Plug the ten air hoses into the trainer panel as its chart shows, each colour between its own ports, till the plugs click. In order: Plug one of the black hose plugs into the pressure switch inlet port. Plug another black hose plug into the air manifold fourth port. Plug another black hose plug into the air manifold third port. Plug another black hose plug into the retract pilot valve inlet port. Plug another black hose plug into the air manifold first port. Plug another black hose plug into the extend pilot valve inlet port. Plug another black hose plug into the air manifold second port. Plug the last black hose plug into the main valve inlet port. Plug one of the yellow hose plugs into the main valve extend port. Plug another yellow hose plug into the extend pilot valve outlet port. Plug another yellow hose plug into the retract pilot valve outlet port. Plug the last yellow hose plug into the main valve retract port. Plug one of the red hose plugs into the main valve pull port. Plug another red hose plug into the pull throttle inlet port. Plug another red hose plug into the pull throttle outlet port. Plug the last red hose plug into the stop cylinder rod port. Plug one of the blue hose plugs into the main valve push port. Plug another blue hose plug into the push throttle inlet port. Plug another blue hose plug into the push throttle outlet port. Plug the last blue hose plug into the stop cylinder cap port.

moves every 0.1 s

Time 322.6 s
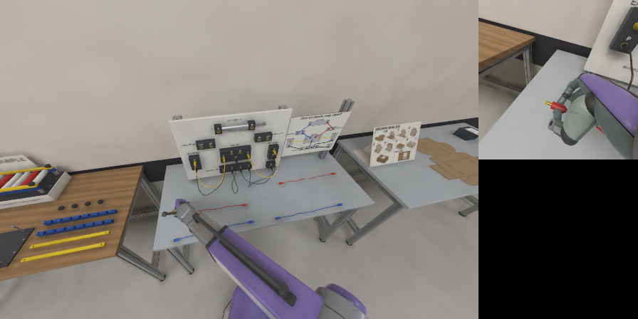C544 R417712362455589495485498599000t518536604i519559604m507532570r492528564l483531556e466662322

R558478507501510500500t501511494i503487492
R559479507501510500500t501512493i503486491
R558480507501510499500
R558480507501510499500
R558481509501510499500t501512492
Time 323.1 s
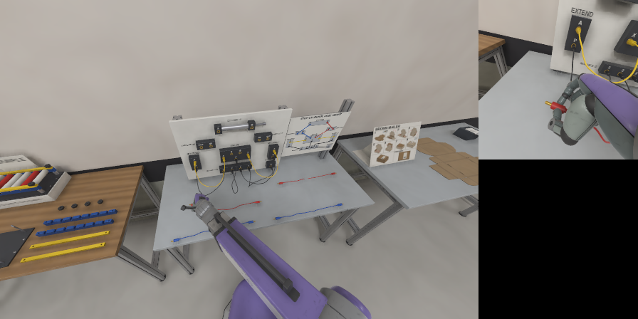C544 R445702366455589504501497600000t518536604i519558604m507532570r492528564l483531556e487653318

R555483518502510500500
R552485528502511499500
R549487535501511499500
R549488536501511499500
R550487534502510500500
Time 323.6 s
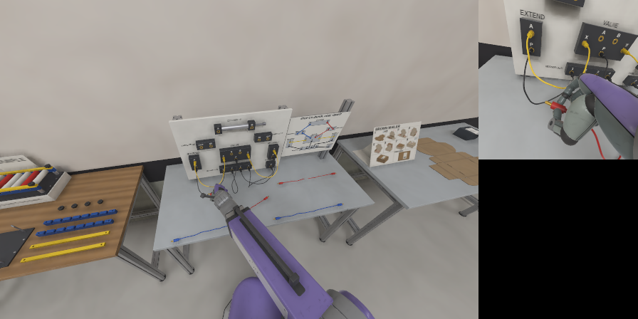C544 R470695379456589513519495598000t518536604i519558604m507532570r492528564l483531556e503647324

R551487532502510499500
R552486530501510499500
R553486529501510499500
R554485527502509499500
R556485525502509499500
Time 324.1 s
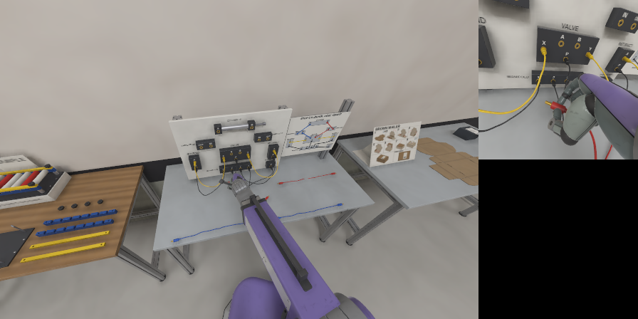C544 R495688394459589521534493594000t518536604i519558604m507532570r492528564l483531556e518642333

R556484522501509499500
R557483520501509499500
R557482518501509499500
R558482516502509499500
R558481513501508499500
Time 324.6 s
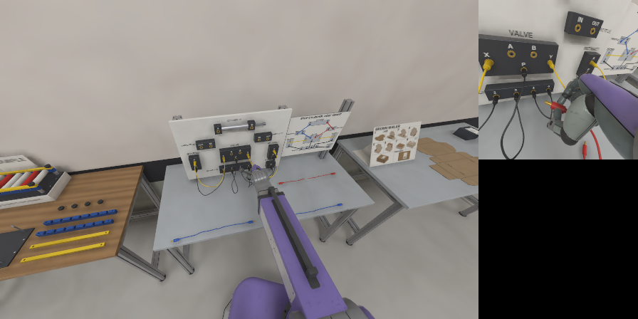C544 R520681403463589527545492589000t518536604i519558604m507532570r492528564l483531556e535636339

R559481511501508499500
R559480509501508499500
R559481507501509499500
R559480504501509499500
R559480502501509499500
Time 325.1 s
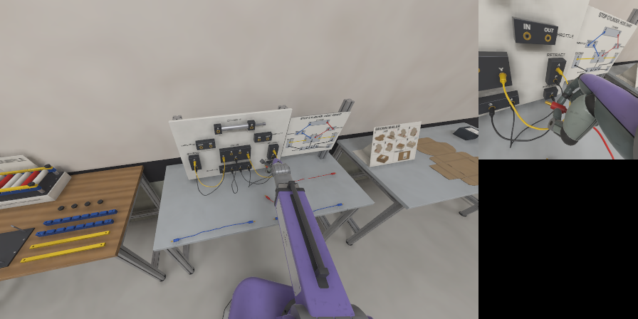C544 R551671408468589533558490581000t518536604i519558604m507532570r492528564l483531556e553629341

R558479499501509499500
R559479497501509498500
R558478495501509498500
R555478494501510498500
R541478494501511499500
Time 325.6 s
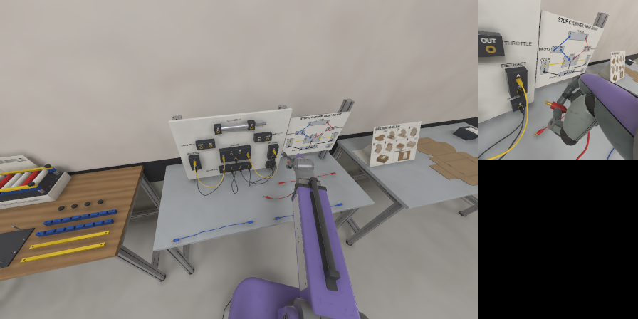C544 R579661407475589539569488571000t518536604i519558604m507532570r492528564l483531556e570621340

R520482497501512499500
R487492501501512498500
R458503504501511498500
R441510503501510498500
R438512502501510499500
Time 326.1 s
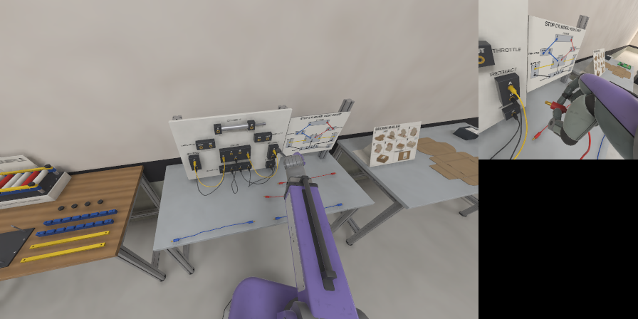C544 R571659407485589544581485557000t518536604i519558604m507532570r492528564l483531556e557620341

R440512505501510499500
R440513510500510499500
R442513514500509499500
R442512515500509500500
R443512516500509500500
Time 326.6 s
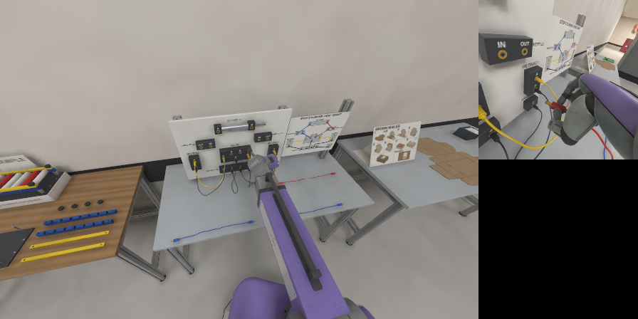C544 R542665412495588547589483542000t518536604i519558604m507532570r492528564l483531556e528626349

R443512517500509500500
R444512519500509499500
R445513521500509499500
R454511523500508499500
R465509525500507500500
